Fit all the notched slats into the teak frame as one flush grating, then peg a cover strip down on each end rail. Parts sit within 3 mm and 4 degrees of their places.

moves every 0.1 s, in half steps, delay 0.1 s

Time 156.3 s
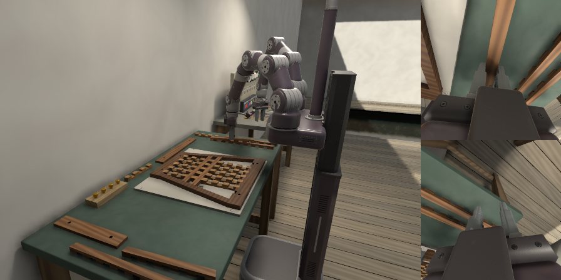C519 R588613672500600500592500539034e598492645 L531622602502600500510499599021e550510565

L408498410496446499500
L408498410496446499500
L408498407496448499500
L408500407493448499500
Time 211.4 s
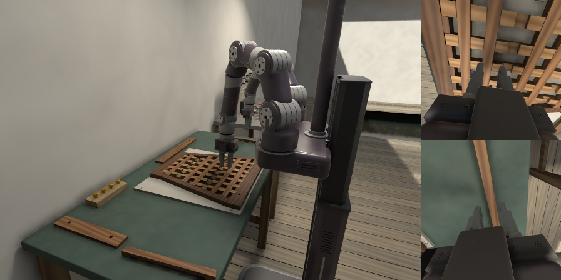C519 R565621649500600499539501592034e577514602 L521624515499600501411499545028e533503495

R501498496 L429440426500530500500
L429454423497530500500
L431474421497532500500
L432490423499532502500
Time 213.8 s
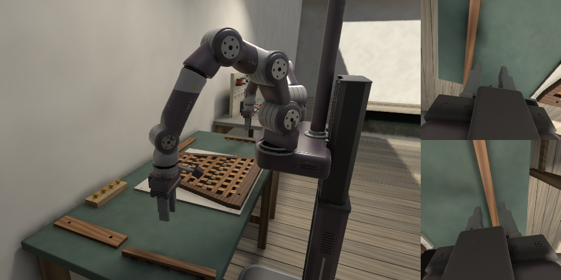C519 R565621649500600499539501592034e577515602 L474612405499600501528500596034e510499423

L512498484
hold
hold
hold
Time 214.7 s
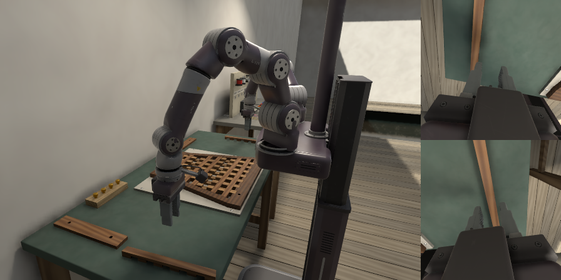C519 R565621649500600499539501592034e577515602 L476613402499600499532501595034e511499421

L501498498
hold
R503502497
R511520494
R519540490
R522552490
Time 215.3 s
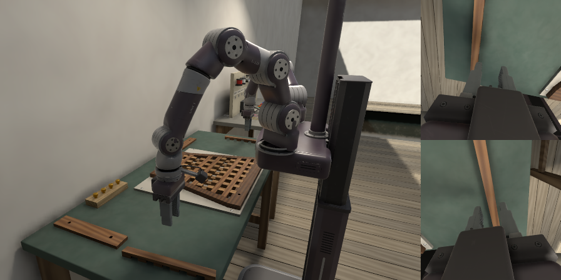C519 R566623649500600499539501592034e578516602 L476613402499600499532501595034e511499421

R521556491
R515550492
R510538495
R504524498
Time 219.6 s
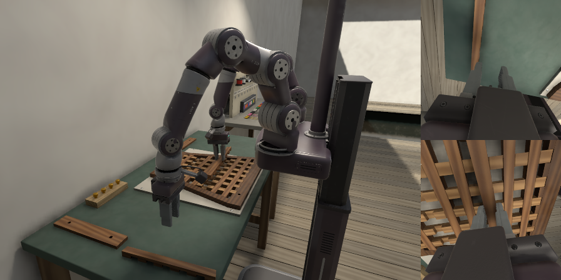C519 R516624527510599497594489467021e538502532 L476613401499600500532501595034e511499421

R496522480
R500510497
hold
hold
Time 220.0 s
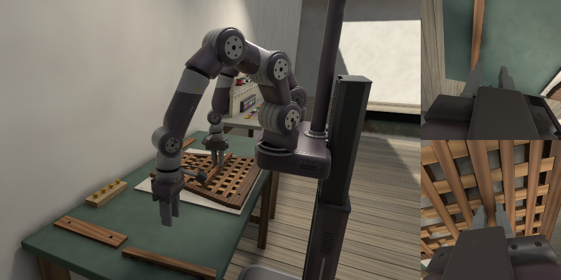C519 R514627522510599496592489462021e535506528 L476613402499600500532501595034e512499421

hold
hold
hold
R503500503
hold
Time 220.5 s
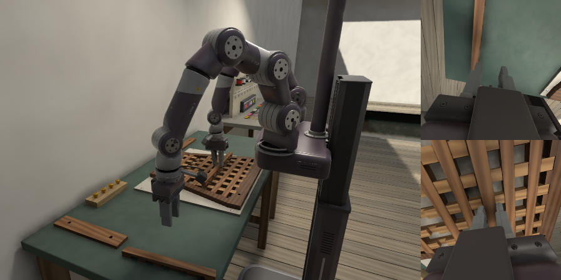C519 R514627522510599497592489462021e535506528 L476613401499600500532501595034e511499421

hold
R502498501
hold
R502500501
R502512501
R502522504
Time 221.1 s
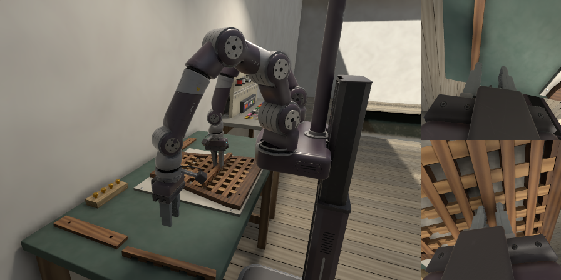C519 R514628522510599497592489462021e535506528 L476613401499600500532501595034e511499421

R503516505
R505504507
R506500505
R505500504
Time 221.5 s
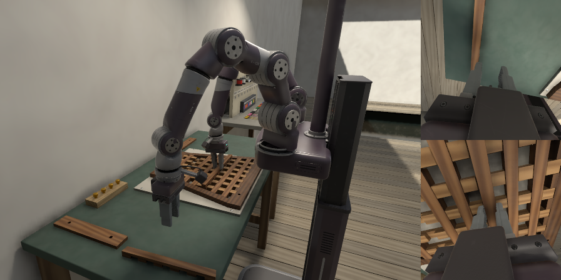C519 R514631523510599496592489462021e533509528 L476613401499600500532501595034e511499421

R503506500
R501510498 L502498501
R500512500
R499508502
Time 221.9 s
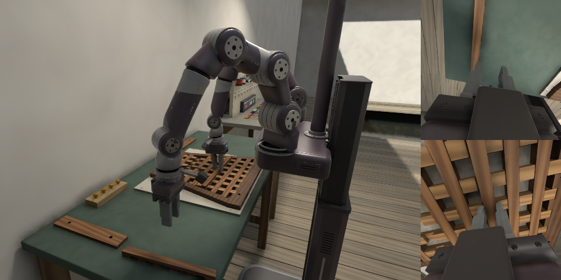C519 R514633523510599497592489462021e532510528 L476613401499600500532501595034e511499421

R497504503
R493502505500502503500
R497504503504502511500
R502504501507500519500
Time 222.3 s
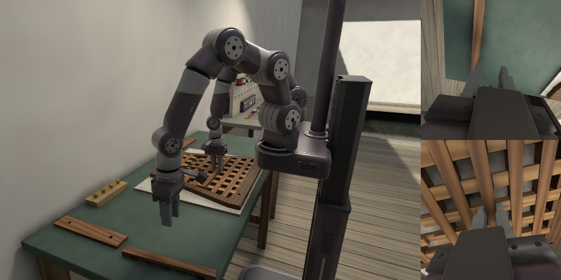C519 R513634524509600497592490462021e532511528 L476613401499600500532501595034e511499421

R503502500505500515500
hold
R502498501
hold
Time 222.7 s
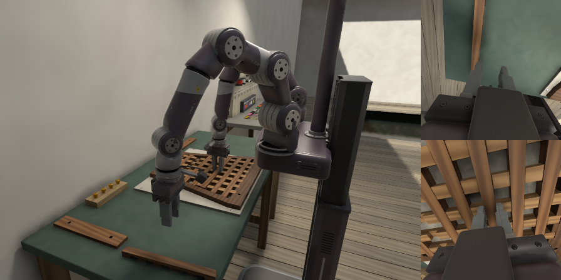C519 R514635524501600500592499462021e533511526 L476613401499600500532501595034e511499421

R502498501500500500510
R502498501502500501507
hold
hold
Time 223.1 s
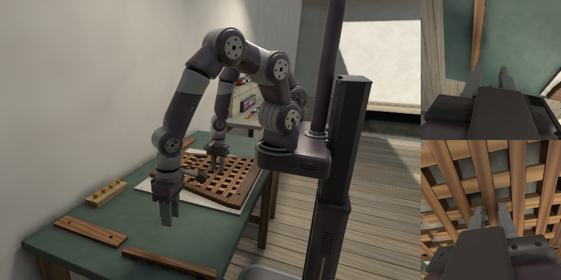C519 R513635524501600501592500462028e533511526 L476613401499600500532501595034e511499421

hold
hold
R503488500 L501504493
R503476503 L500512482
R507458517 L497526461
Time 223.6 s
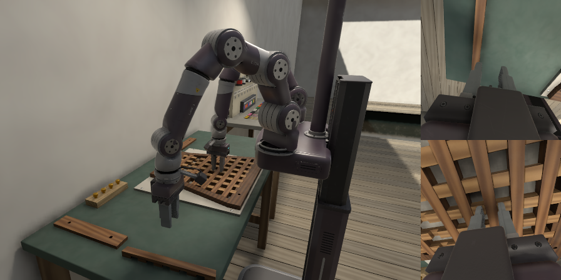C519 R513633524500600501592500462028e533510526 L475614400499600500532501595034e511499421

R512440535 L493536447
R521432561 L495530456
R530434584 L499518473
R535442597 L502506489
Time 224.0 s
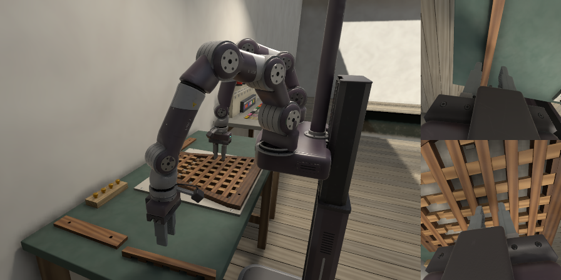C519 R517619535500600500592500462028e543497535 L474621390500600500532500595034e508507413

R537454598
R538472596
R541490593
R544498593
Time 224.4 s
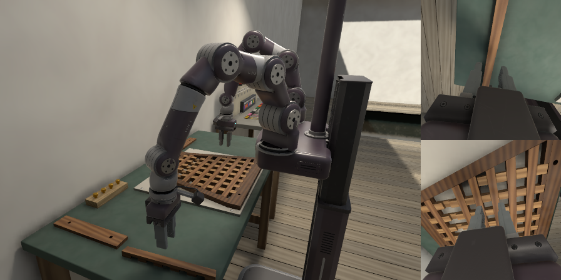C519 R524613553500600499592500462028e550491545 L474621390499600500532501595034e508508413

R546500593
R549500593
R553500591
R556500588
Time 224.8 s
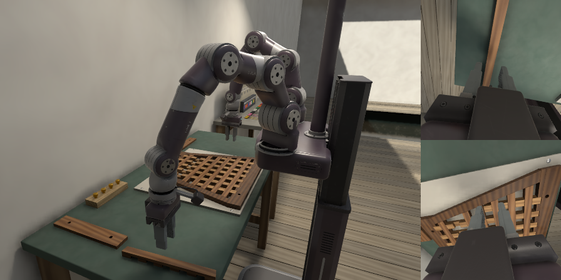C519 R534613575500600499592500462028e557491560 L474621390499600500532501595034e508508413

R557498587501500498500
R560498586
R564500585
R564500579
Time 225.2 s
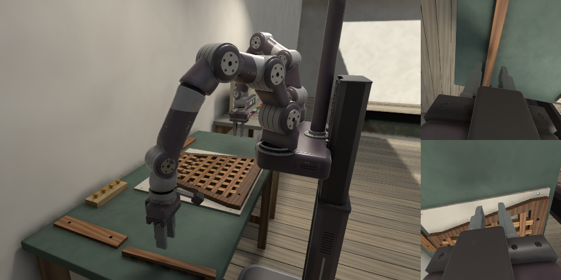C519 R545613590500600499592500462028e563491569 L474621390499600500532501595034e508508413

R562500572
R548500552
R529500531
R515500513
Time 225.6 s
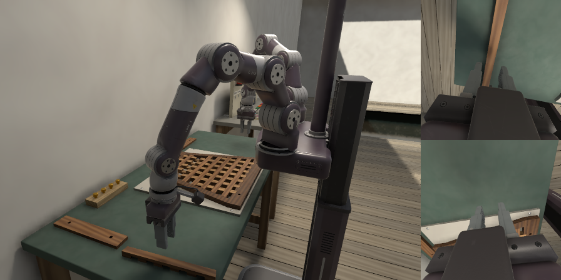C519 R556613603500600499592500462028e570493577 L474621390499600500532501595034e508508413

hold
hold
hold
hold
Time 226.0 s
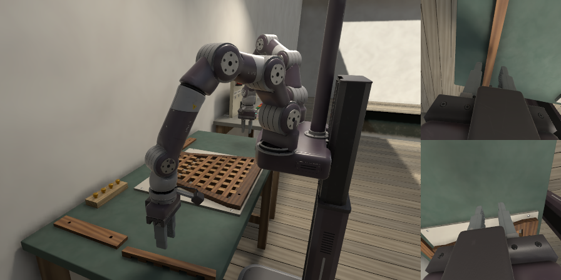C519 R556613604500600500592500462028e571493578 L474621390499600499532501595034e508508413

hold
L502496501
hold
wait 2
L504526501
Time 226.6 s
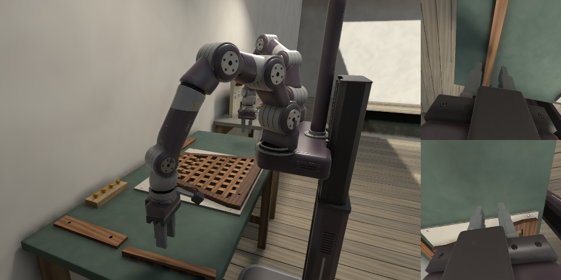C519 R557613604500600500592500462028e571493578 L474621390499600499532501595034e508507413

L504554501
L502568501
L500568500
L502550501
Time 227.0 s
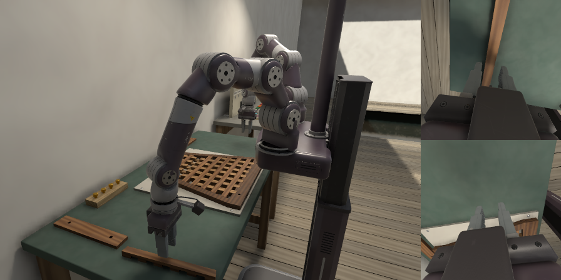C519 R557613604500600500592500462028e571493578 L474630390500600500532500595034e505514411

L503528500
L504510501
L503502500
hold
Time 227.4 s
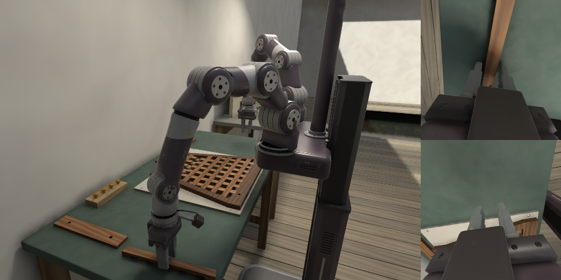C519 R556613604500600500592500462028e571493578 L474638390499600500532501595034e503521409

L502498501500500500466
hold
R502498501 L503498500
hold
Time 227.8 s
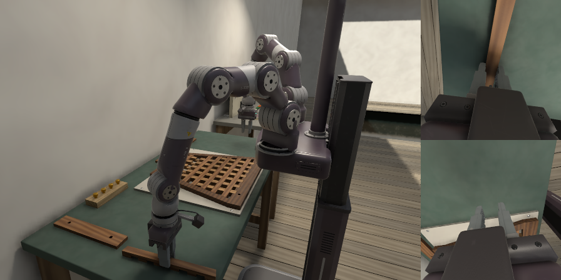C519 R556613604500600500592500462028e571493578 L474638391499600500532501595021e503521409

hold
hold
L500484500
L500468503
L503444515500498500500
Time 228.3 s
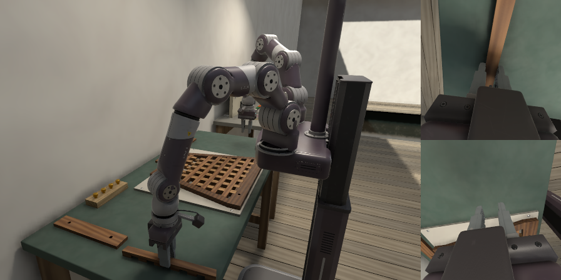C519 R556613604500600500592500462028e571493578 L474637390499600500532501595021e503520409

L505428534498492499500
L505432568500480497500
L505450602500470497500
L504474620500466497500
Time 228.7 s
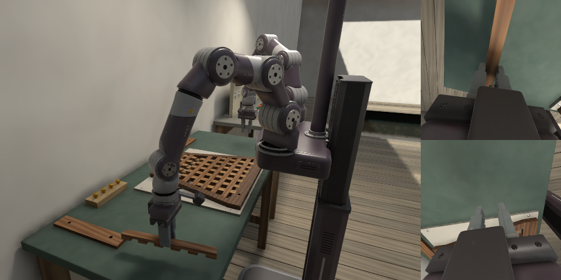C519 R556613604500600500592500462028e571493578 L474625398500600499525501597021e506508417

L506490627500464497500
L508498626501462498500
L508500626501462498500
L508500626501464498500
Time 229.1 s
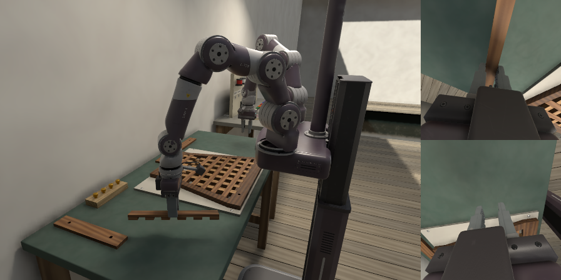C519 R556613605500600500592500462028e571493578 L475621428502600497495503600021e505502438

L506498627501464498500
L506498627500464497500
L508500626500464497500
L508500626500464500500
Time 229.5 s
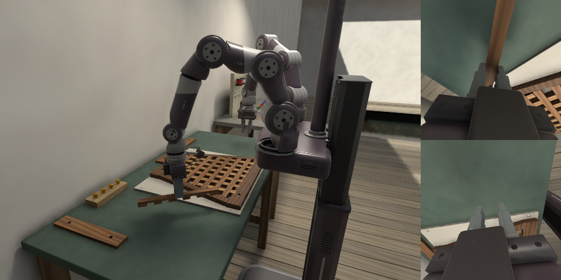C519 R556613605500600500592500462028e571493578 L476621452503600497472504596021e504502451

L505498626500462500500
L505498626500462497500
L505500626500464497500
L506500624500464500500
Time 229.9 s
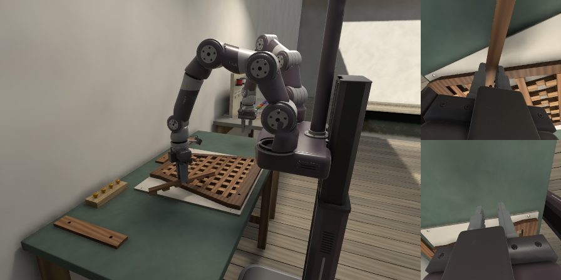C519 R557613605500600500592500462028e571493578 L477621482506600496444507582021e506505472

L506498627500464500500
L506498627498464499500
L506500624498464499500
L506500624498464499500
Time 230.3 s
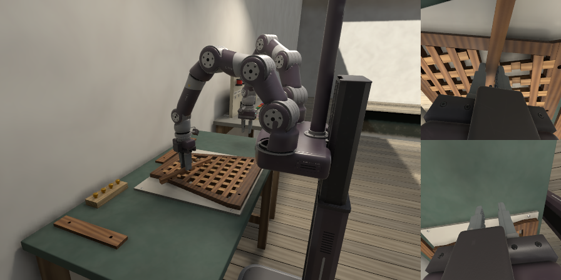C519 R557613605500600500592500462028e571493578 L478621506507600495426508567021e507509484

L506502622497464500500
L505514607499468502500
L503526585500474500500
L503528548503484500500
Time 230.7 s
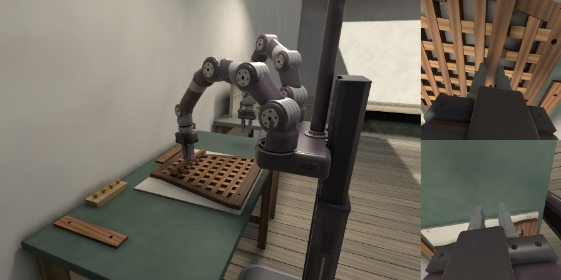C519 R557613605500600500592500462028e571493578 L479623531508599494412510546021e509519497

L501522517
L502510501
L501502498500500500500
hold
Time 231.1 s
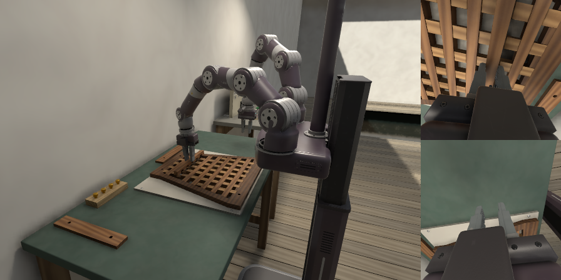C519 R556613605500600500592500462028e571493578 L479627538509600496409510539021e509525501

hold
hold
hold
L501498496
L500498494
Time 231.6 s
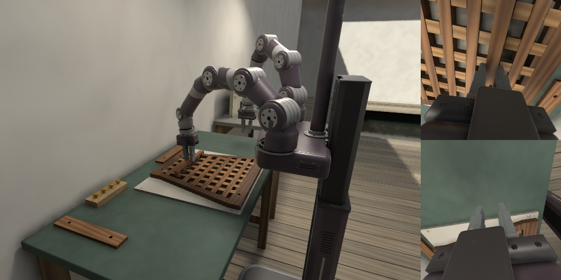C519 R557613605500600500592500462028e571493578 L479628538509600496409510539021e509525501

hold
hold
hold
L501510498
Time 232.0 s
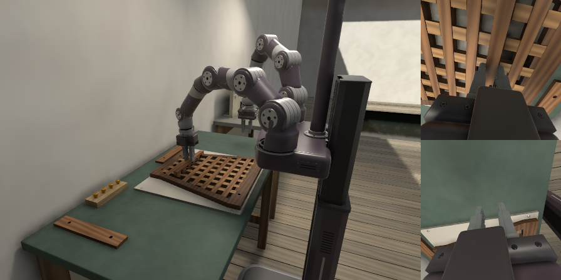C519 R557613605500600500592500462028e571493578 L479628538509599496409510539021e509525501

L500520497
L500514500
L503504503
L505500504
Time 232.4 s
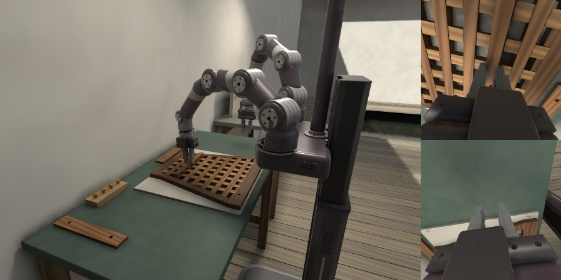C519 R556613605500600500592500462028e571493578 L479631538509599496409510539021e508528502

L503500503
L501504498
L500508494
L500512494
